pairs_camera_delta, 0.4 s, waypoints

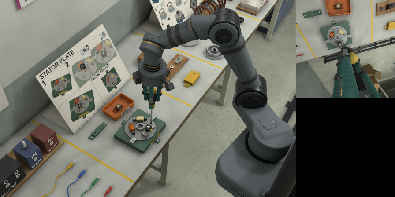R 14 7 1440, -1 61 79, 8 -79 61, 38. Base. Camera 1274, 1 -68 -73

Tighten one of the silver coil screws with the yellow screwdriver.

position x=+2 y=+0 z=-1 rotation rx=+0.8 ry=-34.4 rz=-37.4 grip=-16
